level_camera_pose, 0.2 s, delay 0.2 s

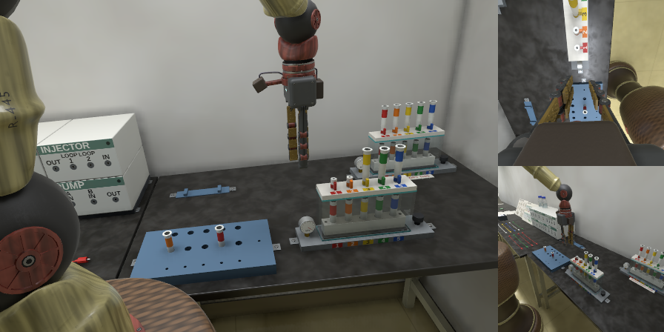R 89 307 687, 0 100 2, 6 2 -100, 35. Base. Camera 1352, -4 43 90, 100 9 0
R522577422500600502506502400035 B500500500

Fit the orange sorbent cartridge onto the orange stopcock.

R498584420500600502506502400035
